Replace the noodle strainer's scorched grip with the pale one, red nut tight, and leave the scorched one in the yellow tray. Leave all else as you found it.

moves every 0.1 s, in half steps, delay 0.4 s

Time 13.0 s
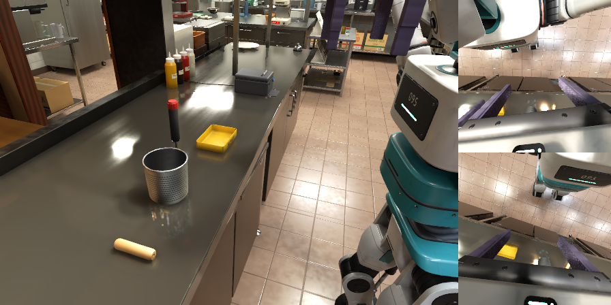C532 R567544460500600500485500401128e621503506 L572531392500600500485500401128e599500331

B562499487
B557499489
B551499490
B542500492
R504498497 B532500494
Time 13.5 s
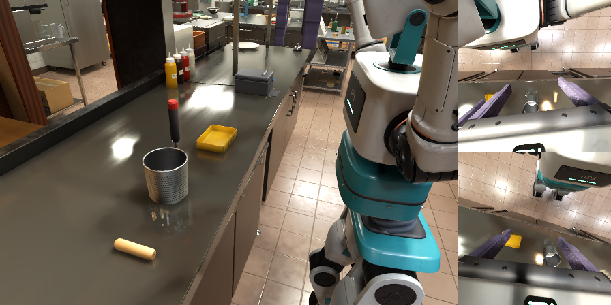C532 R536545470500600500480500402128e592503513 L538532401500600500480500402128e562500340

B521500496
B510500498
hold
hold
hold
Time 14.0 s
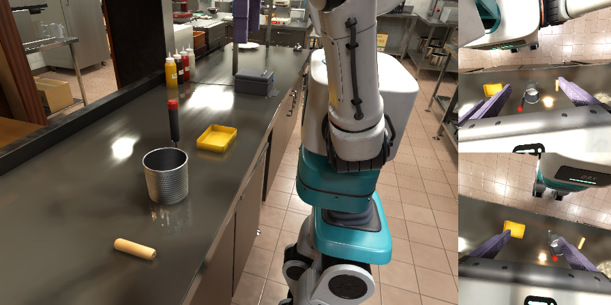C532 R512545478501600500477500403128e570503519 L511532410500600500477500403128e533500347

hold
hold
hold
hold
R498504499497510501460 L492508507500500500460
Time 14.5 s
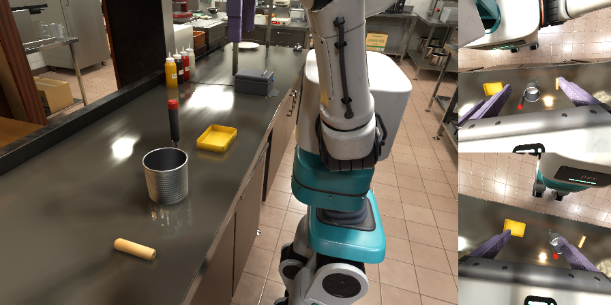C532 R511544479500600500477500403128e568503519 L510531410500600500476500403128e531500348

R495512497494524503460e501508514 L481520519500502500460
R490520497490544506460e502514526 L464536533500504500460
R486526497486562506465e500522538 L451550544500504500500
R482534495483576507500e499532549 L441564555500504500500
R479538493478586507500e500538555 L432572564502506501500
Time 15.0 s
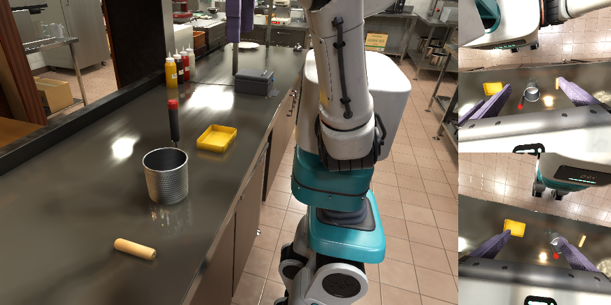C532 R510545479500600499474499404128e568503520 L509532411500600500476500403128e530500348

R479540493474592507500e503542554 L429574566502506501500
R479538493471592503500e507542551 L428574568502506501460
R479538493468590501500e507542547 L428576568501506503460
R479538493465590497500 L429576566501506503469
R479538493462588495500e520534535 L429576566502506501500
